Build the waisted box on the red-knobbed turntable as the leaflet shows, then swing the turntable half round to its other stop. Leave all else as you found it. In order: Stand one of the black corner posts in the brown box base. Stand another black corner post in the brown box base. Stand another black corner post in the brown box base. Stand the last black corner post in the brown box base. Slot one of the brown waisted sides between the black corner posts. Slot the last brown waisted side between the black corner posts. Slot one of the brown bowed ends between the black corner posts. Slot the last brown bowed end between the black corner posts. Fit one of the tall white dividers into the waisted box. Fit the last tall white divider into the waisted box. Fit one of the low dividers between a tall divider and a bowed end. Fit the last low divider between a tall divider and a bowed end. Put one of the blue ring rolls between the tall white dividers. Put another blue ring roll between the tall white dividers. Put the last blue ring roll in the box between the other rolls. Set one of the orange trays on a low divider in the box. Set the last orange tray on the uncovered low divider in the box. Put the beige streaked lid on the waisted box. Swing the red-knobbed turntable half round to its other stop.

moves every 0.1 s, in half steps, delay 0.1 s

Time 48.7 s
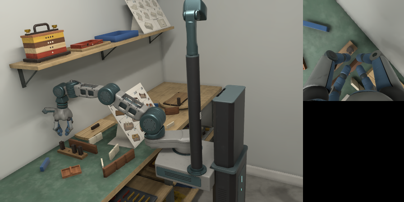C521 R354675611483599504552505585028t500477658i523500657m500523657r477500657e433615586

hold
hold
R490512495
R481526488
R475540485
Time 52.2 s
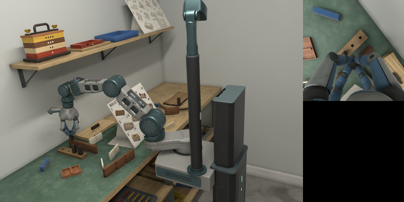C521 R372670600489599503551503586013t500485656i516500657m500516656r484500656e449597573

R605480441499498491500
R610482449
R614484463499498494500
R618482482
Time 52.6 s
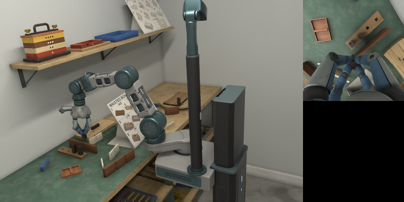C521 R394666589493600503550501587013t500485656i516500657m500516656r484500656e468586563

R620482497499498498500
R620482513499496498500
R620482523499496498500
R618482531
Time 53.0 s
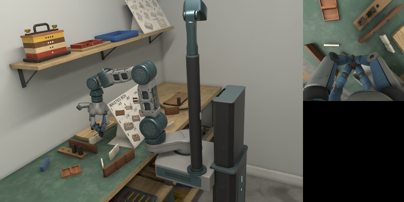C521 R419662589493600502548502588013t500485656i516500657m500516656r484500656e489583555

R616482537499498498500
R612484549e544514461
R603486561
R594490576500500496500
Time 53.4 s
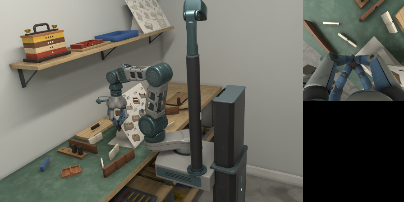C521 R443659598492600501547502588013t500485656i516500657m500516656r484500656e500586547

R585494589499502494500
R575498600499504494500
R566498605499504494500
R559500609500504496500
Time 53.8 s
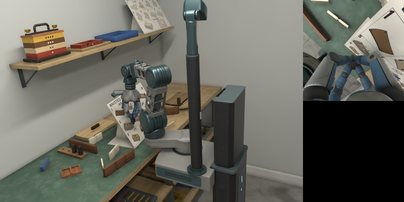C521 R460658616495600501548502587013t500485656i516500657m500516656r484500656e495586554

R556500611501504495500
R553500610501504495500
R552502611500504496500
R548502614
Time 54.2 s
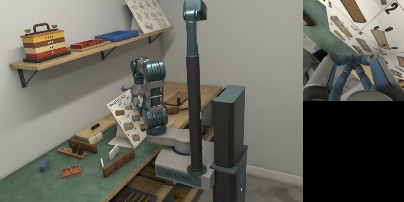C521 R473658642498600500551501586013t500485656i516500657m500516656r484500656e492584573

R547502612501502497500
R540502600
R533502588502502499500
R523502565502502499500
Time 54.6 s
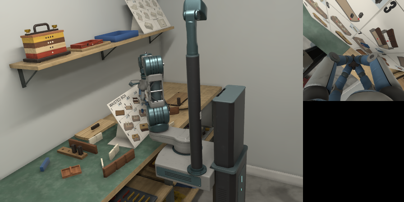C521 R481658661499600499552501585013t500485656i516500657m500516656r484500656e493583593

R517502543i460501467m500458465r539501468
R508500521
hold
hold
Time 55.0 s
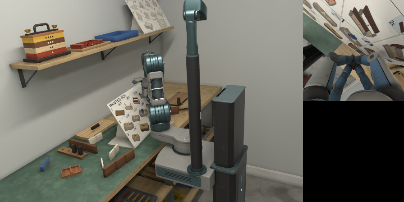C521 R484659669500600499553501585013t500485656i516500657m500516656r484500656e493584598

hold
R500500500
hold
B495500498
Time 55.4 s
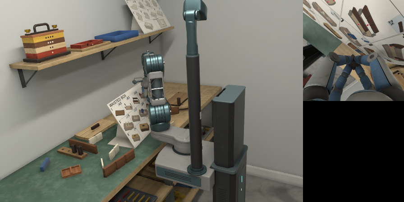C521 R484659669500600500553500585013t500485656i516500657m500516656r484500656e493584598

B487500494
B478500490
B470500485
B462501482
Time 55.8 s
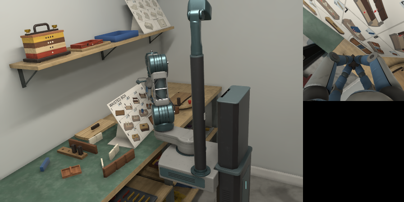C521 R497659665500600500555500583013t500485656i516500657m500516656r484500656e502584595

B454501478
B448501477
B443501475
B438502472
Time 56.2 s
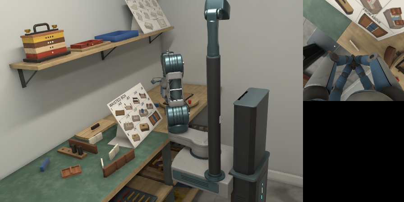C521 R521659657500600500561500580013t500485656i516500657m500516656r484500656e524584585

R503500501 B434502470
B432502470
B432502470
B432502470
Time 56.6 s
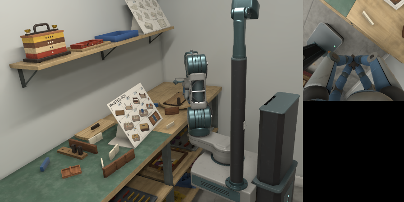C521 R556659641500600500568500573013t500485656i516500657m500516656r484500656e551584570

B433502471
B436502472
B440502473
B445502476
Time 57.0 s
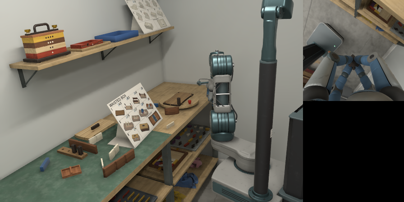C521 R587659624499600500574500567013t500485656i516500657m500516656r484500656e576584553

B451501479
Ri460501468r539501469 B457501483
R496500500 B465501485
B473501488
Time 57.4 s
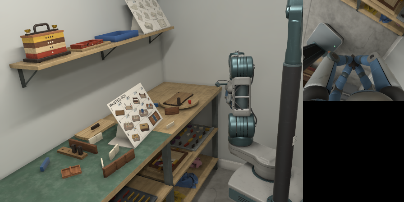C521 R607658610499600500578500562013t500485656i516500657m500516656r484500656e592584540

B482501493
B491500497
B501500496
B511500487
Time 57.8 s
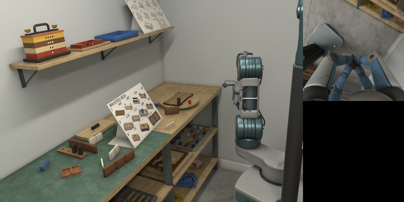C521 R611658606499600500579500561013t500485656i516500657m500516656r484500656e595584537

B522500474
B532499460
R502502503 B541498450
B548497442
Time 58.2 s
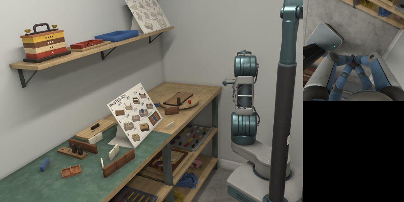C521 R618659620500600500586500551013t500485656i516500657m500516656r484500656e594584550

B555497437
B561496432
R501500502 B565496428
B566495426
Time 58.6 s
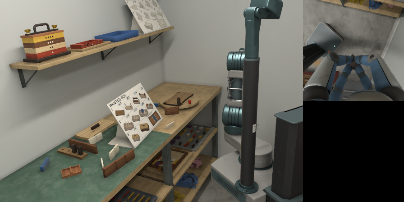C521 R631659639500600500594500535013t500485656i516500657m500516656r484500656e595584577

B566495426
Rt500529480i460501468m500458464r539501469 B564495429
Ri460501468r539501469 B561496434
Ri460501468r539501469 B556496440
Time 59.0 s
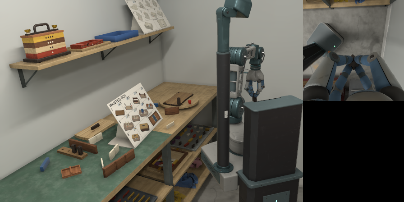C521 R650659658500600500599500513012t500485656i516500657m500516656r484500656e602584606

Ri460501468r539501469 B549497447
Ri460501468r539501469 B541497456
R499498498i460501468r539501469 B532498467
Ri460501468r539501469 B522499478
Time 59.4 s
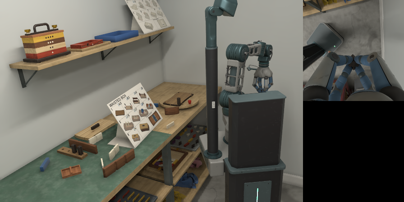C521 R666659668500600500600500499012t500485656i516500657m500516656r484500656e610584623

R497498499i460501468r539501469 B512499490
R496498498i460501468r539501469
Ri460501468r539501469
Ri460501468r539501469
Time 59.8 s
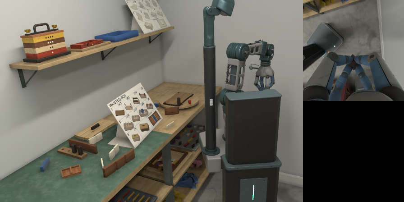C521 R667658670500600500600500497012t500485656i516500657m500516656r484500656e610584626

Ri460501468r539501469
Ri460501468r539501469
R500500500i460501468r539501469
Ri460501468r539501469
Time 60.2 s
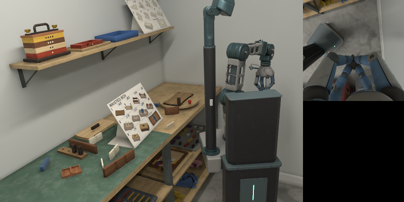C521 R667659670500600500600500497012t500485656i516500657m500516656r484500656e610584626

Ri460501468r539501469
Ri460501468r539502470
Ri460501468r539502470
Ri460502468r539502470 B500500501
Ri460502468r539502470 B502500505
Ri460502468r539502470 B505500513
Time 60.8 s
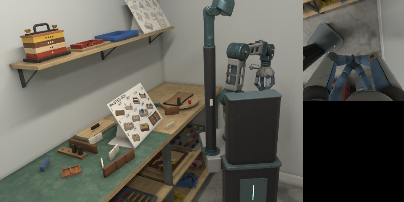C521 R667659670500600500600500497012t500485656i516500657m500516656r484500656e610584626

Ri460502468r539502470 B508500524
Ri460502468r539502470 B511500535
R498500501i460502468r539502470 B514501544
Ri460502468r539502470 B517501552
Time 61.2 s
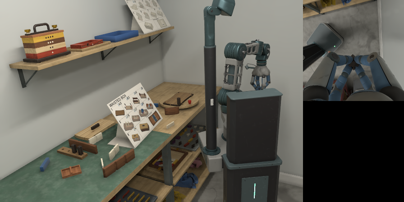C521 R659659678500600500600500504012t500485656i516500657m500516656r484500656e605584632

R497500502i461502468r539502470 B520501558
Ri461502468r539502470 B522502565
Ri461502468m501457464r539502470 B524502573
Ri461502469r539502470 B526502577
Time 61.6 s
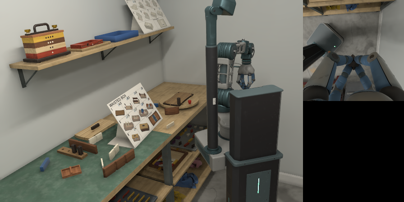C521 R637659697499600500598500522012t500485656i516500657m500516656r484500656e591584641

Ri461502469r539502470 B528502580
Ri461502469r539502470 B529503584
Ri461502469m501457464r539502470 B529503585
Ri461502469m501457464r539502470 B529503584
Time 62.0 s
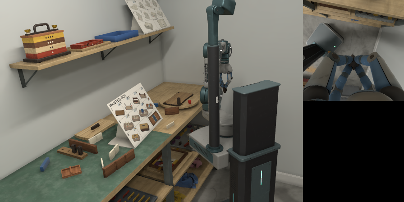C521 R604659715500600500590500544012t500485656i516500657m500516656r484500656e572584650

Ri461502469r539502470 B528503581
Ri461502469r539502470 B528503580
Ri461502469r539502470 B527503576
Ri461502469r539502470 B526503571
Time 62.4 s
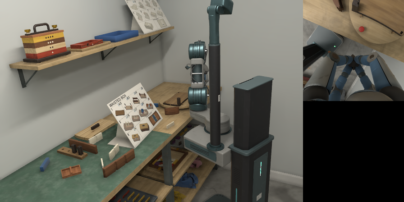C521 R565659724500600500576500565012t500485656i516500657m500516656r484500656e551584654

Ri461502469r539502470 B524503565
Ri461502469r538502470 B522502558
Ri461502469r538502470 B519502551
Ri461502469r538502470 B516502544
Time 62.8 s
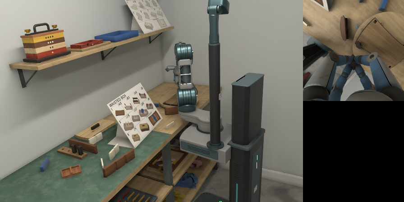C521 R533659725500600500562500579012t500485656i516500657m500516656r484500656e534584653

Ri461502469r538502470 B513502537
Ri461502469r538502470 B511502528
R503500501i461502469r538502470 B507501520
Ri461502469m501457463r538502470 B504501511
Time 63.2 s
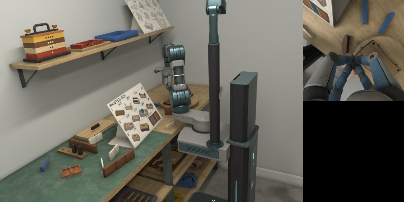C521 R516659723500600500553500585012t500485656i516500657m500516656r484500656e525584652

Ri461502469m501457463r538502470
Ri461502469m501457463r538502470
R501500502i461502469m501457463r538502470
Ri461502469m501457463r538502470
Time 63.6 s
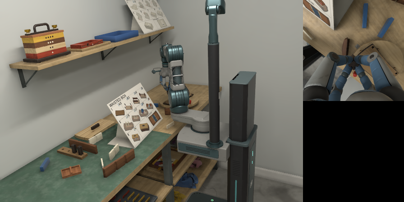C521 R515659722500600500552500585012t500485656i516500657m500516656r484500656e525584652

Ri461502469m501457463r538502470
Ri461502469m501457463r538502470
Ri461502469m501457463r538502470
Ri461502469m501457463r538502470
Ri461502469m501457463r538502470
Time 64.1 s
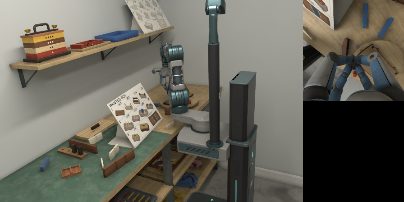C521 R515659722500600500552500585012t500485656i516500657m500516656r484500656e525584652

Ri461502469m501457463r538502470
R500498500i461502469m501457463r538502470 B500500500
R500486500i461502469m501457463r538502470
R499476503i461502469m501457463r538502470
R492484526500500504500i461502469m501457463r538502470
R486504553502502508500i461502469m501457463r538502470
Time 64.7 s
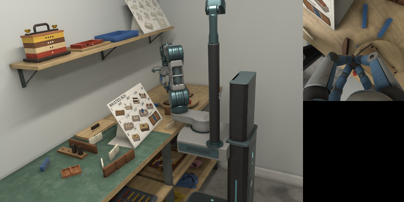C521 R515655723499600500552500586012t500485656i516500657m500516656r484500656e525584653

R484544573503502512500i461502469m501457463r538502470
R481578577504502514500i461502469m501457463r538502470
R481590573504502514500i461502469m501457463r538502470
R483584564505500511500i461502469m501457463r538502470
